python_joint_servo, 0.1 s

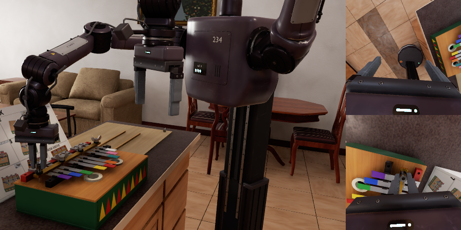R joints 93 24 -116 61 -69 14 77, 605 -216 161, 0 0 -100, 79 -62 1, 17. L joints 144 31 -132 104 -71 41 153, 476 186 411, 0 0 -100, 0 -100 0, 110. Torso joints 919. Base. Camera 867 714 548, -62 -75 -24, -78 63 5
right.servo_j([1.628, 0.423, -2.030, 1.061, -1.205, 0.246, 1.338])
right.gripper.move(0.017)
left.servo_j([2.515, 0.545, -2.306, 1.817, -1.236, 0.707, 2.665])
left.gripper.move(0.110)
torso.move(0.919)
base.move(0.000, 0.000, 0.000)

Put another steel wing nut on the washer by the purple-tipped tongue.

right.servo_j([1.609, 0.414, -2.035, 1.042, -1.192, 0.246, 1.332])
right.gripper.move(0.000)
left.servo_j([2.511, 0.539, -2.308, 1.807, -1.235, 0.709, 2.661])
